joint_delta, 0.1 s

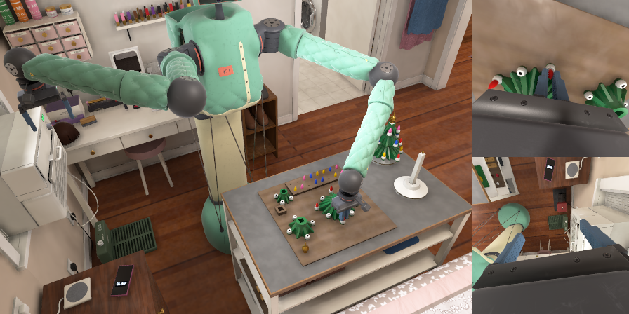R joints 103 10 68 118 69 101 47, 289 -752 1393, 0 0 -100, 0 -100 0, 110. L joints 79 32 -108 90 80 -67 56, 802 123 850, 0 0 -100, -9 -100 0, 10. Torso joints 817. Base. Camera 1425 -605 1977, -70 31 -65, 47 88 -9

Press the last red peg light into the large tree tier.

R500500500500500500501500 L498499500498499501500490 B500500500
